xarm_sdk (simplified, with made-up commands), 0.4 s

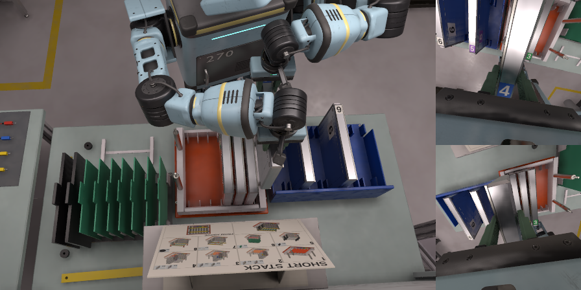R 475 -34 1263, 0 0 -100, -27 -96 0, 35. L 305 14 1264, -1 0 -100, -27 -96 0, 35. Base. Camera 743 -290 2119, -35 13 -93, 32 95 1
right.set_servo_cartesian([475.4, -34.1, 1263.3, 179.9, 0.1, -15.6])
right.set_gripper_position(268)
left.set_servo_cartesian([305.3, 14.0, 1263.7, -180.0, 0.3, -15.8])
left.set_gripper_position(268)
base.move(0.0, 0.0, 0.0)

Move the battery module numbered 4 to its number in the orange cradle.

right.set_servo_cartesian([472.4, -34.5, 1270.4, 180.0, 0.5, -15.1])
right.set_gripper_position(0)
left.set_servo_cartesian([303.0, 13.8, 1269.7, -179.9, -0.1, -16.0])
left.set_gripper_position(1)
base.move(-16.0, -57.6, 0.0)
